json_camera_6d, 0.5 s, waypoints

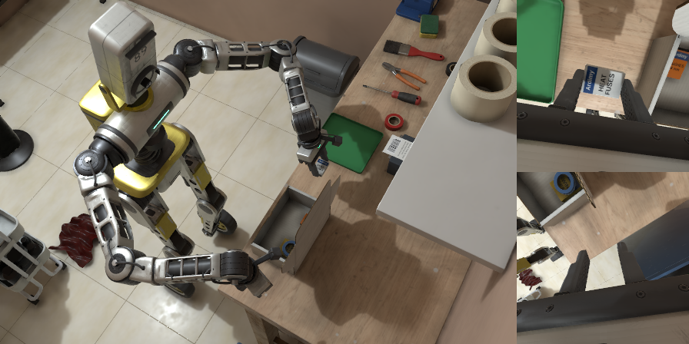R 6 281 1394, 28 34 90, 62 65 -44, 40. L 193 -20 1682, 30 59 75, -52 76 -39, 51. Base. Camera 1560, -9 -50 -86
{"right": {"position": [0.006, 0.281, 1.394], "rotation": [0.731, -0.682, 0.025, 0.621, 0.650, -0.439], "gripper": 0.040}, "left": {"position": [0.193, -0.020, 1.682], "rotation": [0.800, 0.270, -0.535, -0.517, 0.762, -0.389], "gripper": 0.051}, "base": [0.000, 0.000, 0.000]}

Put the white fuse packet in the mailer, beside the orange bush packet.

{"right": {"position": [0.006, 0.281, 1.394], "rotation": [0.731, -0.682, 0.025, 0.620, 0.650, -0.439], "gripper": 0.040}, "left": {"position": [0.117, 0.090, 1.632], "rotation": [0.796, 0.276, -0.539, -0.525, 0.758, -0.387], "gripper": 0.042}, "base": [0.000, 0.000, 0.000]}
